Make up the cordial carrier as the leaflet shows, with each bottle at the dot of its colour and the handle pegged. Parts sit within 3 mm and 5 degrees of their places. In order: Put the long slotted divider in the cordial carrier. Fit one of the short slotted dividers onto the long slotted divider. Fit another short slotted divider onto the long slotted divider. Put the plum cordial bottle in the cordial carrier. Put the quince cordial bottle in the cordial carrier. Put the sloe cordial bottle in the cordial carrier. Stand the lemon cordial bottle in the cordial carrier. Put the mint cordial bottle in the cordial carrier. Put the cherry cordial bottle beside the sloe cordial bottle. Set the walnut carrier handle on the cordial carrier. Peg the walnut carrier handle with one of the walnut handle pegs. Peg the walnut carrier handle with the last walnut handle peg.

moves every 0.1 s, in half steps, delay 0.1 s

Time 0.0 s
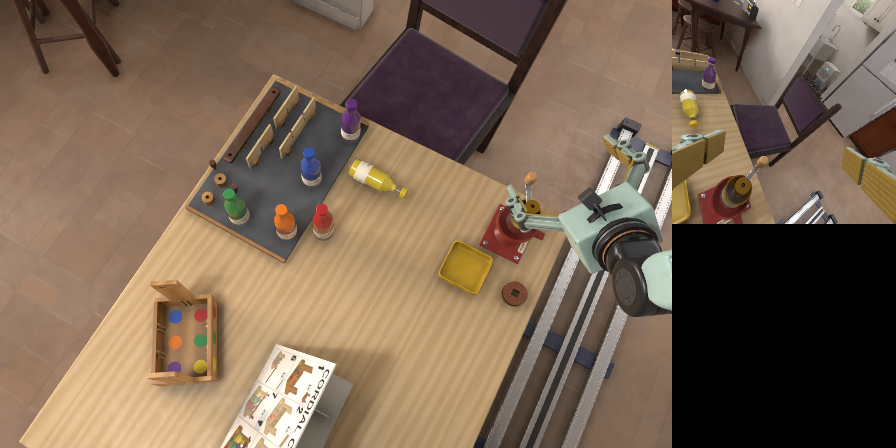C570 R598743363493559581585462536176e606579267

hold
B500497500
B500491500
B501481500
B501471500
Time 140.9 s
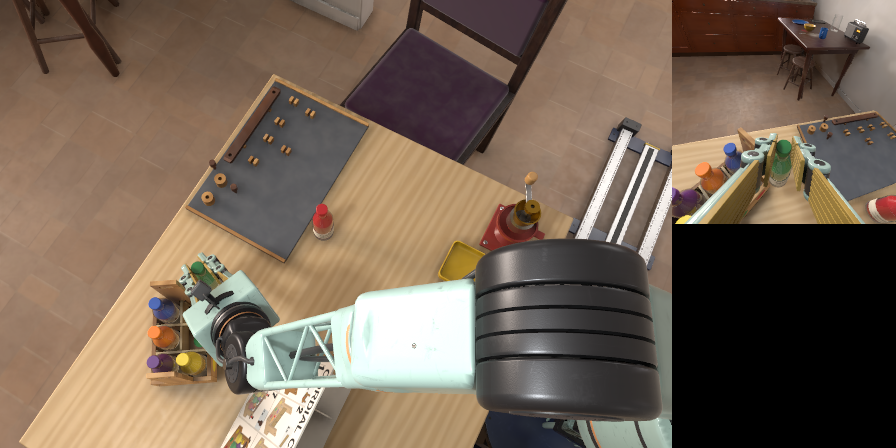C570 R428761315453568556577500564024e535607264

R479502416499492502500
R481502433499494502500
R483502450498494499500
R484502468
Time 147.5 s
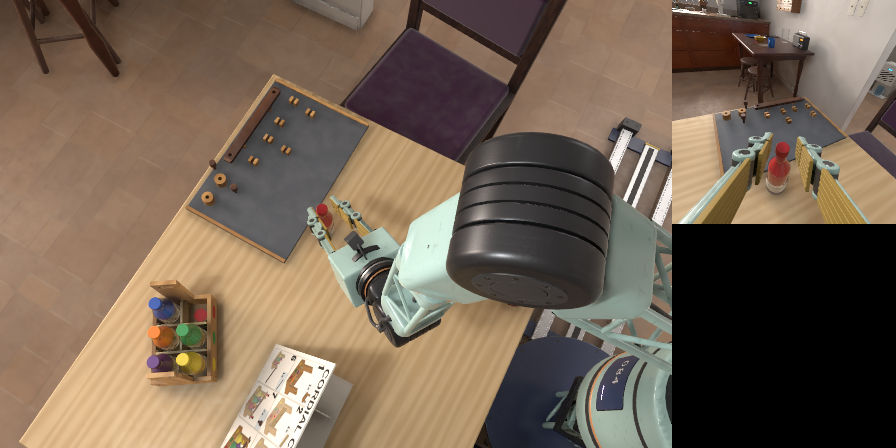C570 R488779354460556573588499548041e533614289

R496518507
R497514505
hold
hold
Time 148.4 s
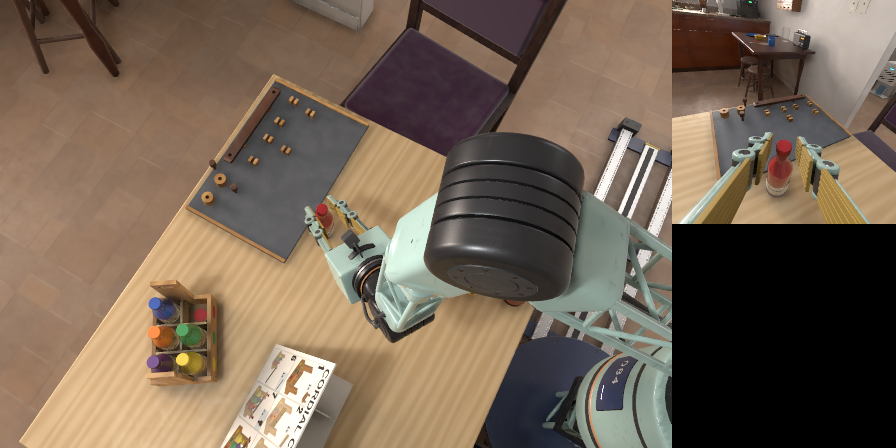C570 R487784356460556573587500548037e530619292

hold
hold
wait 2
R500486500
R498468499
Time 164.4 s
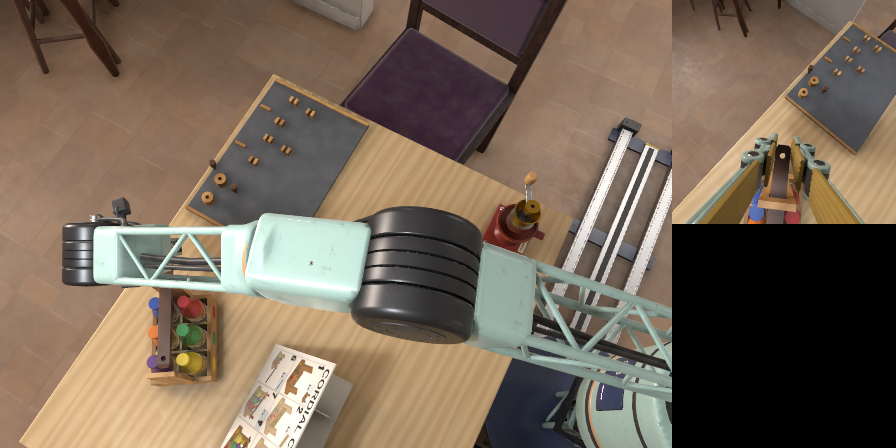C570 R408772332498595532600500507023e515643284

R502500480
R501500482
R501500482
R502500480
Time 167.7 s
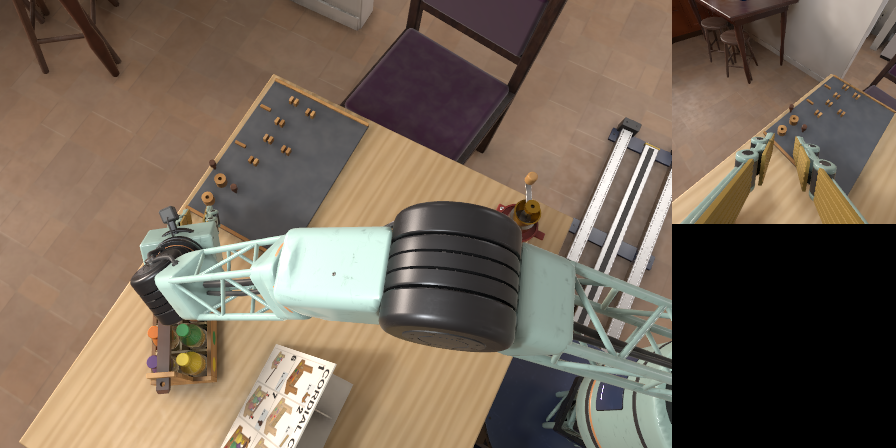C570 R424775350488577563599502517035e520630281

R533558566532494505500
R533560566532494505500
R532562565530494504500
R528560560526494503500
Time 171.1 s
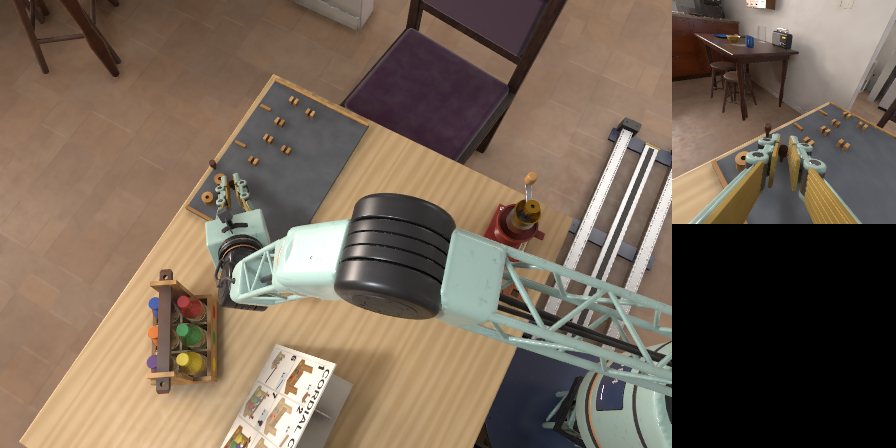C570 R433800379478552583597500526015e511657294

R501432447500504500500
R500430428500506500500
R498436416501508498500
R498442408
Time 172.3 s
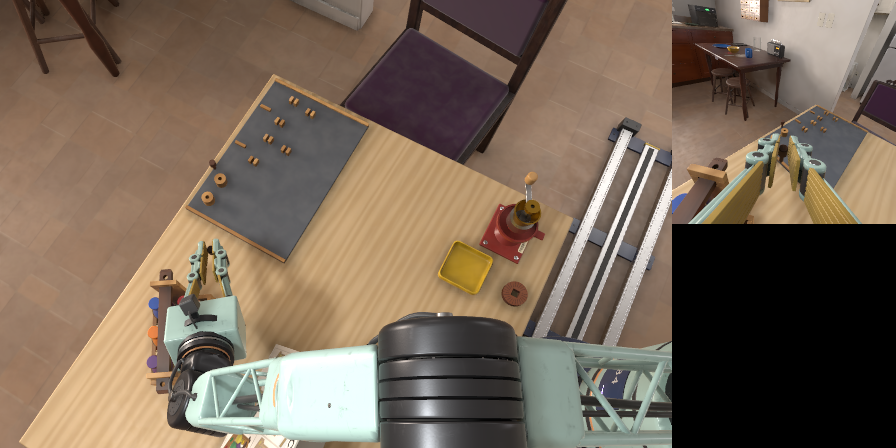C570 R432765325485552584598500517015e518630256

R489468396500506500500
R486470397500508500500
R485472394
R483476395501506498500
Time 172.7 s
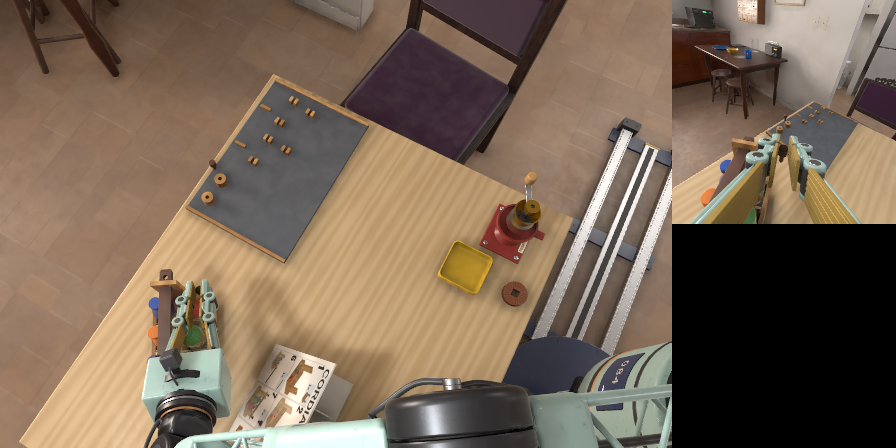C570 R429758303488552584599501513015e520628242

R480480396
R473486396500506500500
R469492399
R462504406502502501500
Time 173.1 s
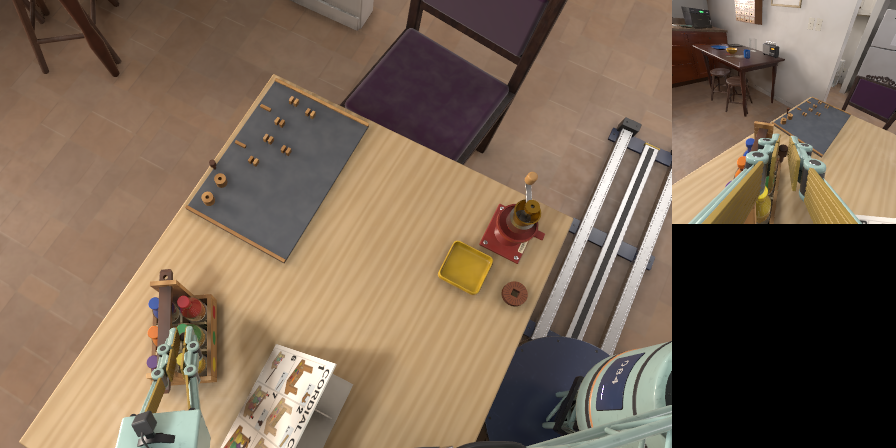C570 R425753280492553585600500510015e520632229

R459516423502502501500
R460524446
R464528467502500501500
R470524485
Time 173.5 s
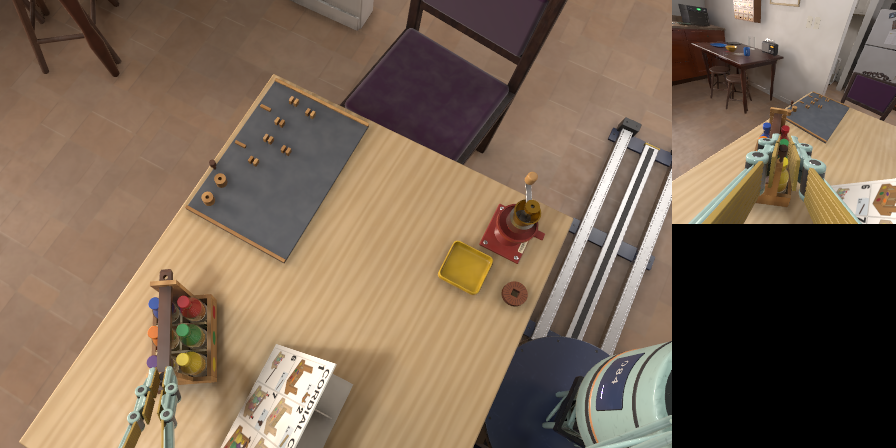C570 R417757265495552585600499507015e516644219

R478520494
R488510500
hold
hold
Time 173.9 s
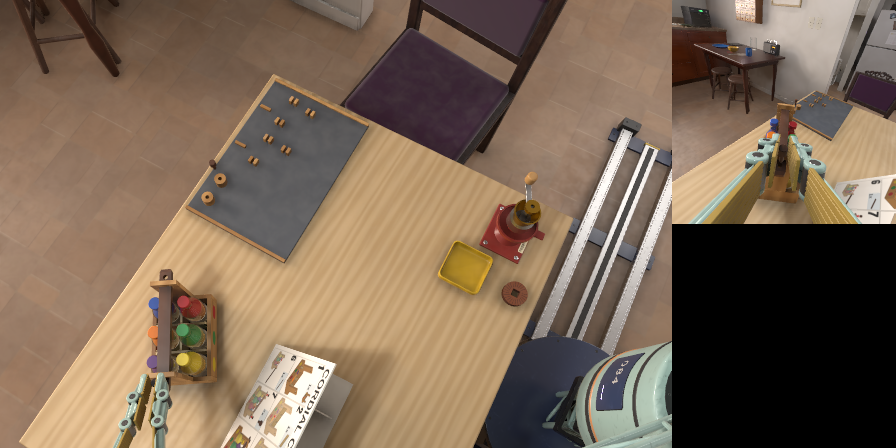C570 R413760264494552585600500507015e513651217

hold
R500502500
R500506500
R500510500
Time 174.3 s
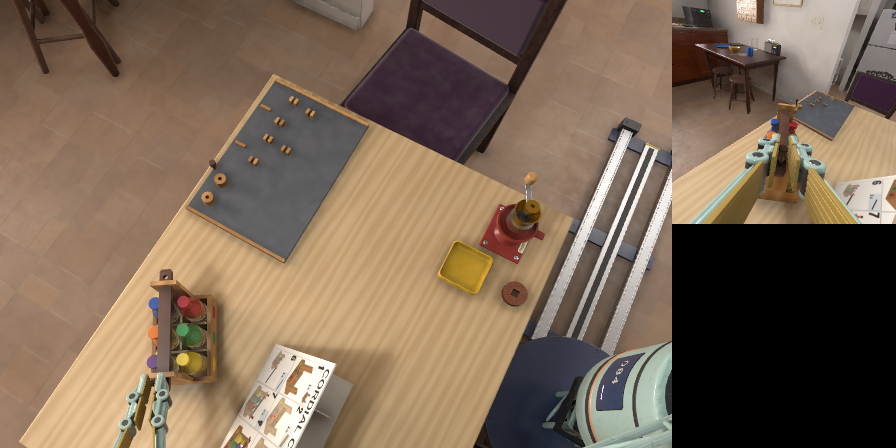C570 R413760264493552585600500508015e513651217

R499512502
R497510501
R498510499
R500510500497500501500
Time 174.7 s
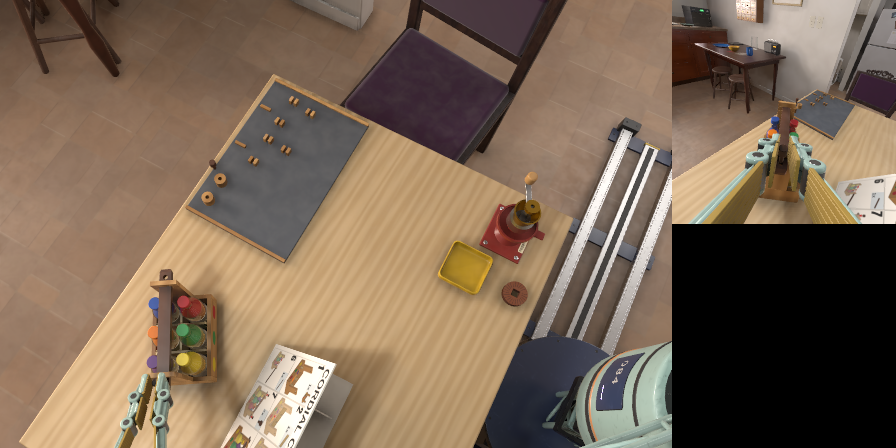C570 R413762264494552585600500508015e513652217

R500510500
R500510500
R500510500
R500510500
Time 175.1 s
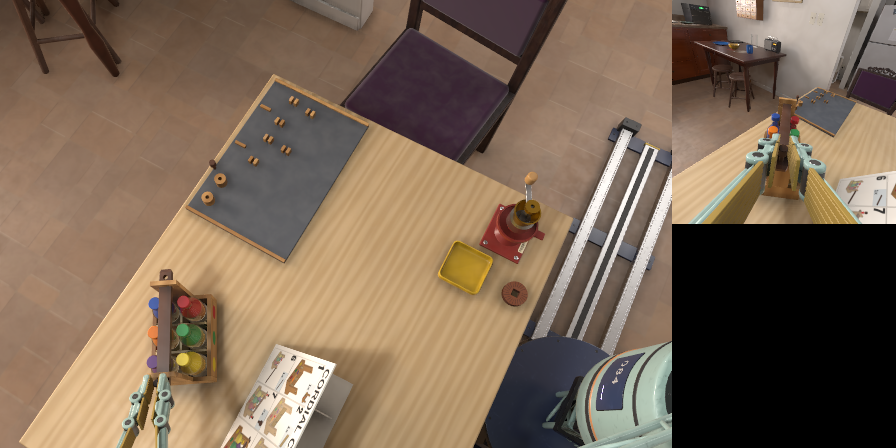C570 R413765264494553585600500508015e512653217

R500510500
R500510500
R500510500
R500510500
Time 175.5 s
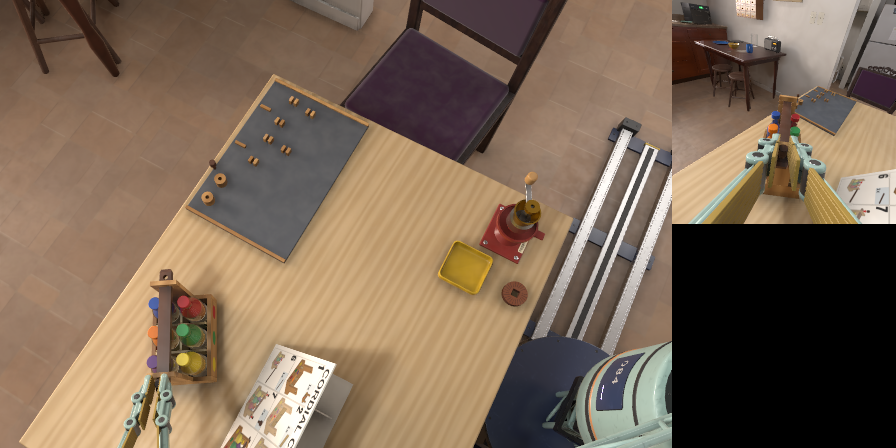C570 R413767264494553585600500507015e512655217

R500510500
R500510500
hold
R500504500
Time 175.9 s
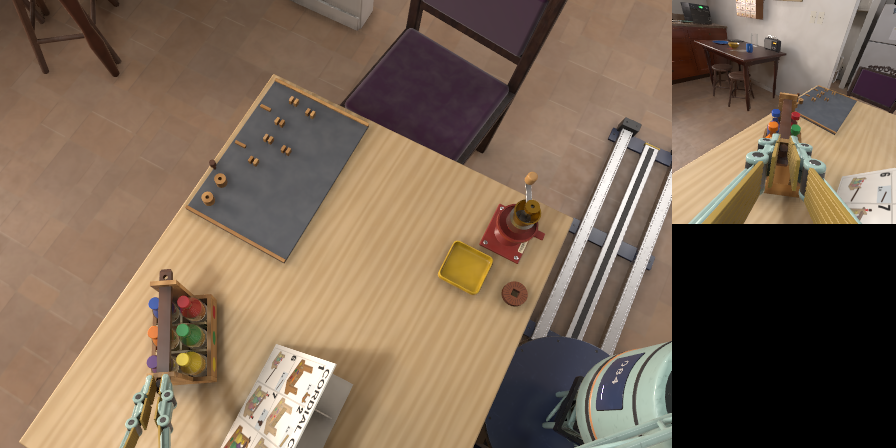C570 R413768264494552585600500507015e511656217

hold
hold
R500500500500500500500
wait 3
R500500500500500500510
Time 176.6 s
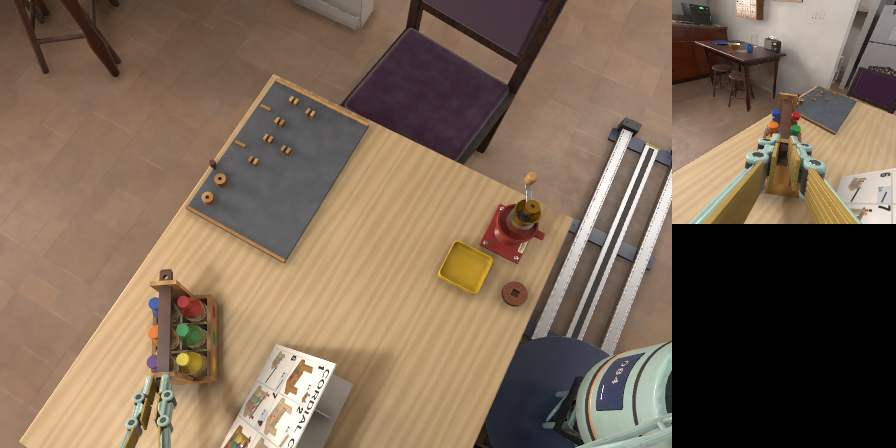C570 R413768264494552585600500508015e511656217

hold
hold
hold
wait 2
R500486500
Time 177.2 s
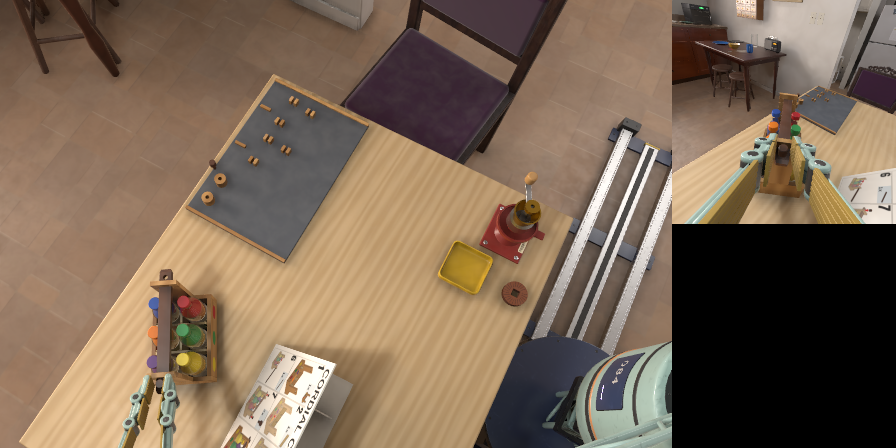C570 R413768264493552585600500508025e511656217

R502470501
R501456503497502501500
R500452507496502500500
R500448523493504500500
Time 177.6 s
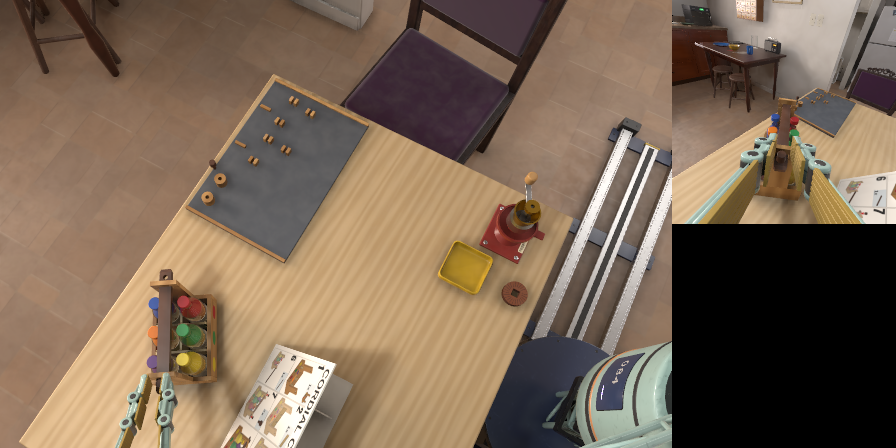C570 R413763264493553585600500507025e513652217

R503450543492506502500
R504464572487508502500
R506480594485510503500
R504494604481510505500
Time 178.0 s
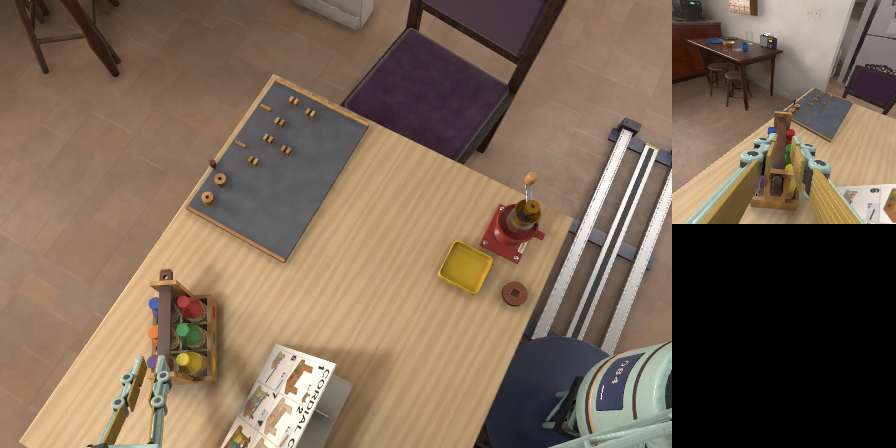C570 R413753273496558582600502504025e515643225

R506508605479510504500
R506514605478510506500
R506520605478512506500
R507522604476512505500
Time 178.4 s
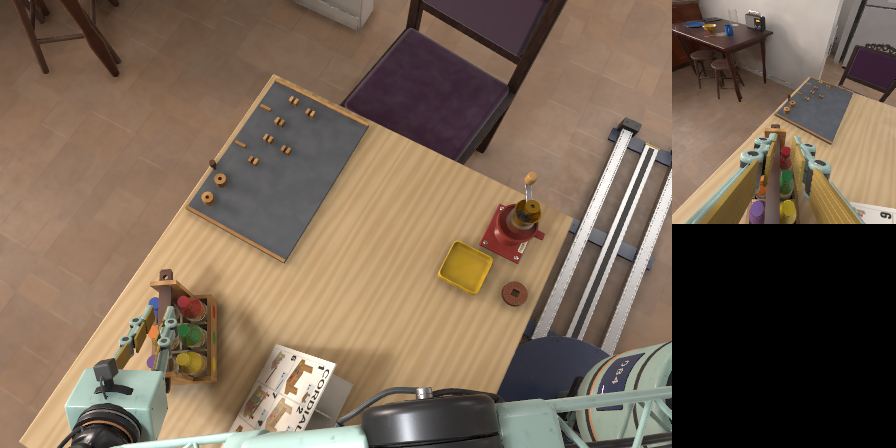C570 R414754295500569573600505495025e516636243

R504526604475512506500
R506528605474512508500
R505532602474512508500
R506532601474512508500
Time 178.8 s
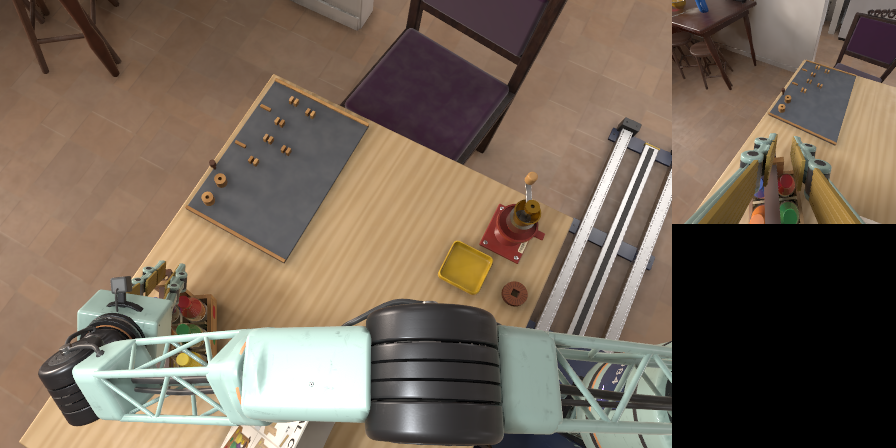C570 R416760318504580560598507484025e516635263

R506534601473512507527
R506536601473512507500
R504540600475512506500
R504540600477512507500
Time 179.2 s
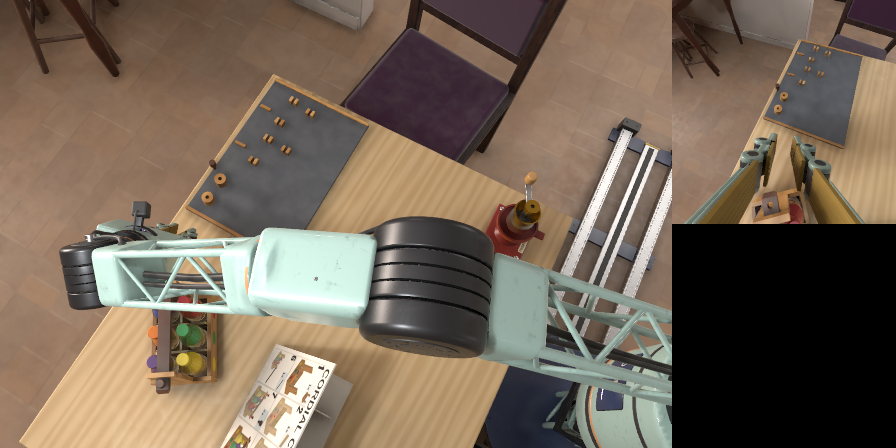C570 R417767340506590543596507473027e516639283

R504540600476512509500
R506542601476512509500
R507542599477512507500
R505544598479512509500
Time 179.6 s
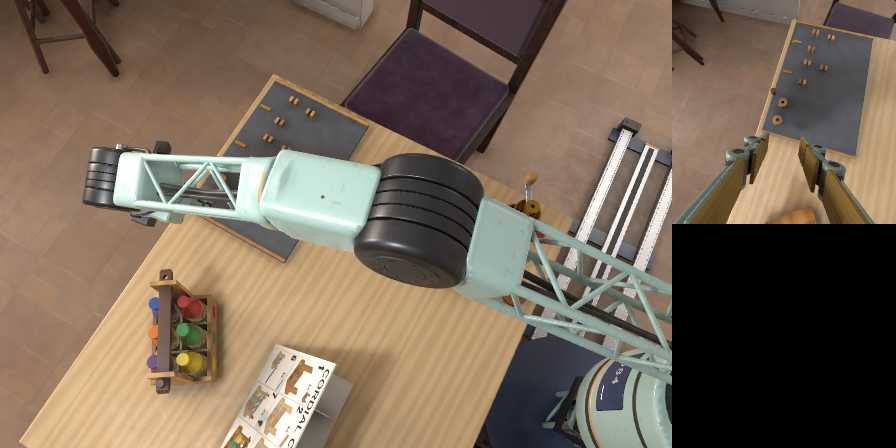C570 R418775361505596526593505462052e517649304

R505546598480510507500
R504548597482510508500
R503552594483510506500
R504546581485508505500
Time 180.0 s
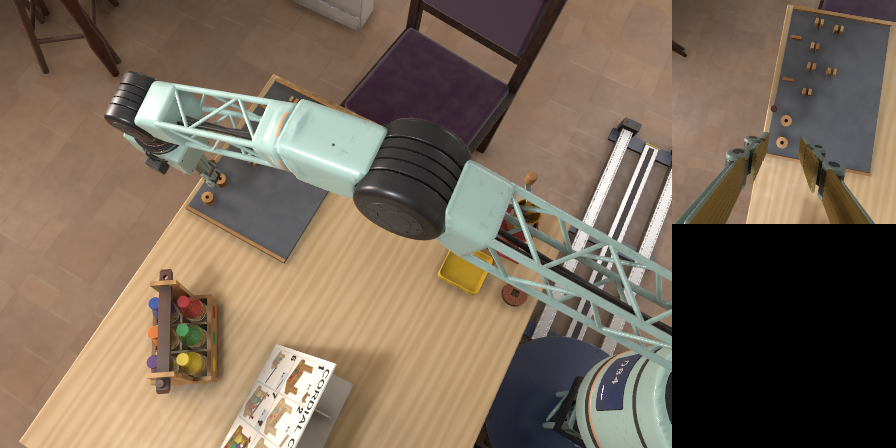C570 R419785382504599511589502454052e518668324

R502542568490506506500
R501534554493504505500
R498528538495502504500
R500522523
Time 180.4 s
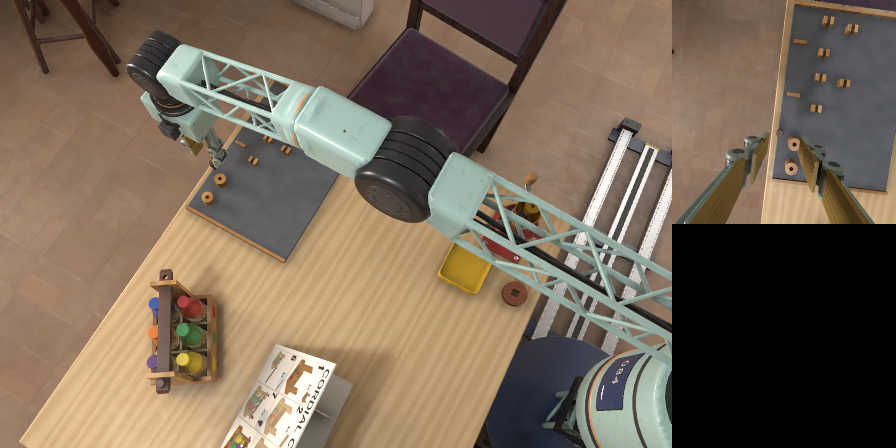C570 R419793397501600501586499450052e520693337

hold
hold
hold
R498502499
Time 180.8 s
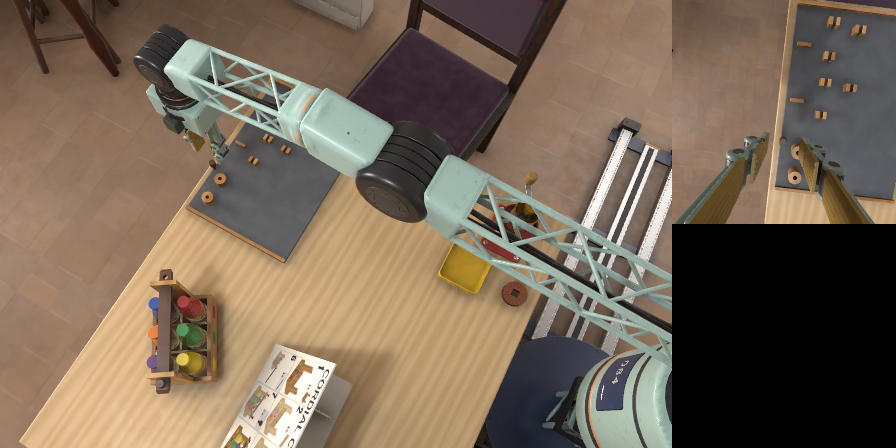C570 R420795400500600500586500449052e520699340

hold
hold
R500520500500502500480
R498540499
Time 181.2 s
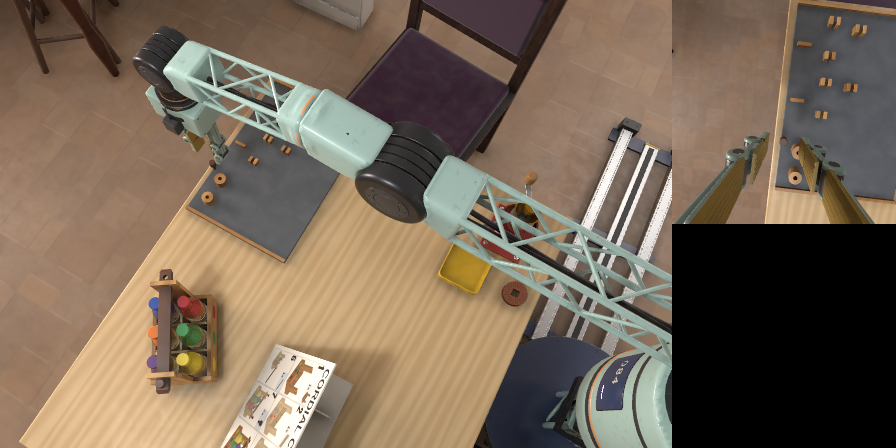C570 R419796400500600500586500449052e520699339

R498552499
R498544499
R499530502
R499526502
